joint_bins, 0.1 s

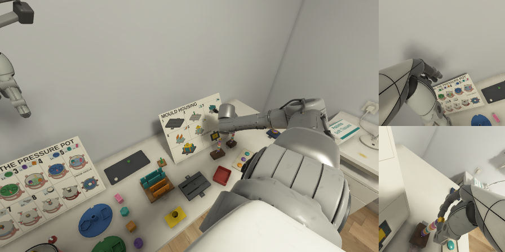R joints -6 77 -29 86 38 -75 127, 347 -805 122, -2 -5 -100, -31 -95 5, 1, tips 18 38 122, 24 62 123, 7 48 68, -11 47 60. L joints 109 33 -66 85 -105 94 -106, 594 -82 604, 0 0 -100, -100 0 0, 104, tips 9 10 133, 25 -112 135, 6 -113 135, -11 -113 131. Torso joints 898. Base. Camera 107 -70 804, 47 -59 -66, -78 -62 0

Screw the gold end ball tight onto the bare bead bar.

131 126 128 126 130 124 130 0 128 128 128 128 128 128 128 128 128 128 128 128 128 128 128 128 128 128 128 255 128 128 128 128 128 128 128 128 128 128 128 128 128 128 128 128
